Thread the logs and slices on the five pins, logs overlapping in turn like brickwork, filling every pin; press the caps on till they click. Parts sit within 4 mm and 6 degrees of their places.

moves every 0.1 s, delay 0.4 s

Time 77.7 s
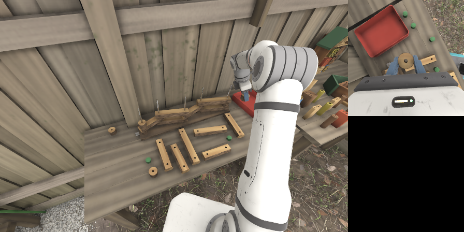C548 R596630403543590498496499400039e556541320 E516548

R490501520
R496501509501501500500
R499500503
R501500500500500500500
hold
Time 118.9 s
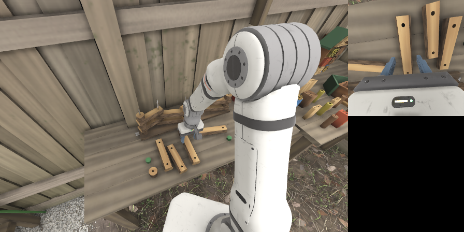C548 R517659351500600500406500467058e531525298 E516548

R500525500
R500514500
hold
R500501500
hold
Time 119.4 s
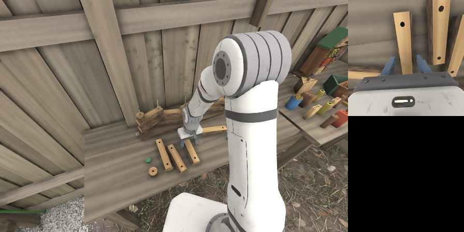C548 R518671351500600499406500467058e529531307 E516548

hold
R500500500500500500473
hold
hold
hold
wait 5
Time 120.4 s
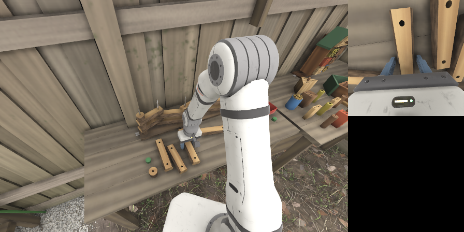C548 R517674351500600500406500467058e528533310 E516548

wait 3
R500492500
R500482500
R500467499
R501455500
R504448504500499500500
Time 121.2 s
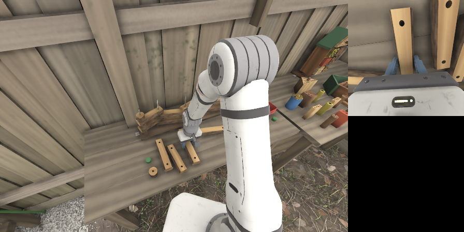C548 R517674351500600500406500467043e528533310 E516548

R508447509500497500500
R514452516500491500500
R519459521500486499500
R521468523500482499500
R522475524500481500500
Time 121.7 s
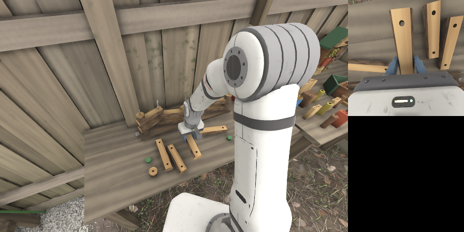C548 R518657351500600500406500466043e532524297 E516548

R522480524500481500500
R523483525500481500500
R523485526500480499500
R524486527500480500500
R525487527500481500500
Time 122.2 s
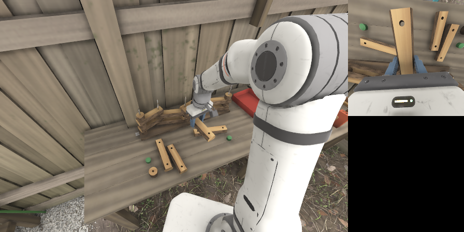C548 R527637362500600500417500444043e538520290 E516548

R525488527500481500500
R524489527501481499500
R524489527501481500500
R524489528500481500500
R524489528500480500500
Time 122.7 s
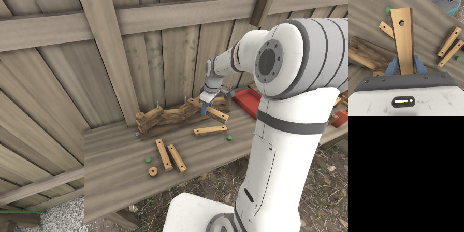C548 R540629375500600499441499419043e542523296 E516548

R522490529500480500500
R521490530501481500500
R519491532501481500500
R517491535500481500500
R511493540500483499500
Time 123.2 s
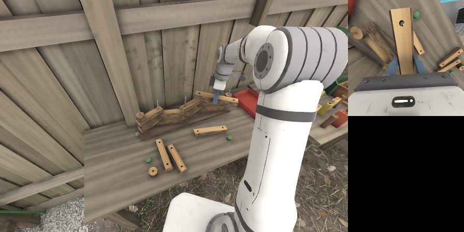C548 R552624390500600499473499404043e547528305 E516548

R505497543500487499500
R498500535501492500500
R495501522501496500500
R496499509
R498499503
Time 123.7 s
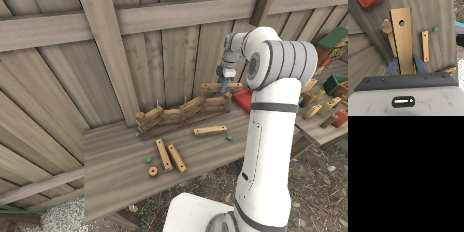C548 R561619407500600499507499400043e551539318 E516548

hold
hold
R500503499
R500507499
R500509500
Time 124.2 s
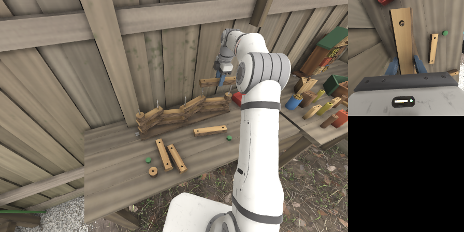C548 R560620418500600500515499401043e551548327 E516548

R500508500
R500508500
R500509500
R500514500
R500521499
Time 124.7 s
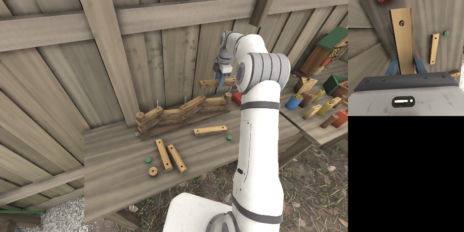C548 R560622418500600500514500401043e551548327 E516548

R500529499
R500532500
R500526500
R500516500
R500507499
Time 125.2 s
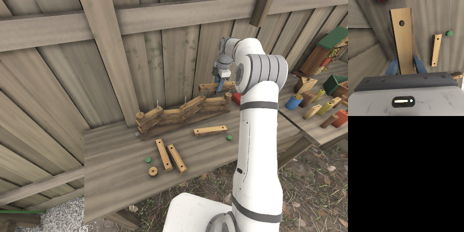C548 R560629418500600500514500401043e551550328 E516548

hold
hold
R500500500500500500515
hold
hold
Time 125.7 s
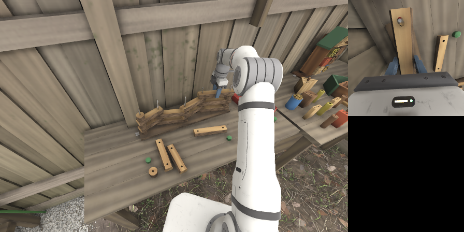C548 R560641418500600500514500401043e551553330 E516548

hold
R500496499
R500490499
R500482497
R498476492
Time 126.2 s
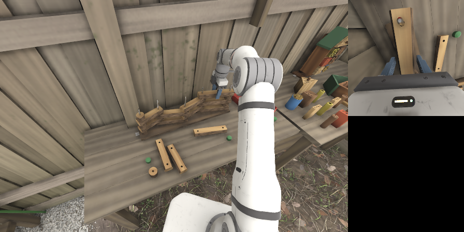C548 R560641418500600500514500401058e551553330 E516548

R496476480
R492482465
R490492455
R489503451
R490516453
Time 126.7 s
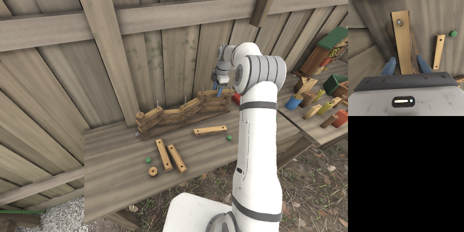C548 R560634417500600500514500401058e551549328 E516548

R491527457499499500500
R493535462
R493539467
R494540471500500500500
R495540475
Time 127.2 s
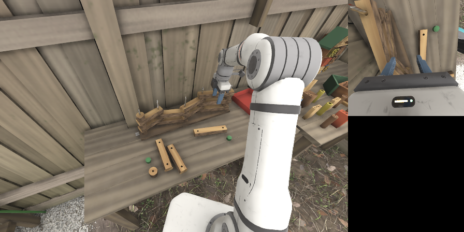C548 R555633395500600500514500401058e549533312 E516548

R496534480
R497524487
R498513493
hold
hold
